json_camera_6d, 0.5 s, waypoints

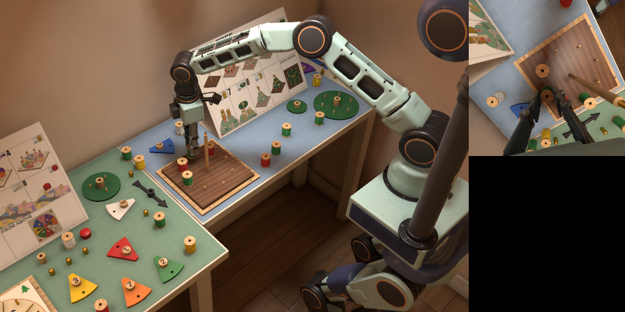R -128 -33 1532, 1 72 70, 41 64 -66, 29. Base. Camera 1125, 0 -71 -70
{"arm": {"position": [-0.128, -0.033, 1.532], "rotation": [0.914, -0.290, 0.285, 0.407, 0.636, -0.656], "gripper": 0.029}, "base": [0.000, 0.000, 0.000]}

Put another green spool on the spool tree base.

{"arm": {"position": [-0.128, -0.024, 1.541], "rotation": [0.914, -0.289, 0.286, 0.407, 0.635, -0.657], "gripper": 0.023}, "base": [0.000, 0.000, 0.000]}
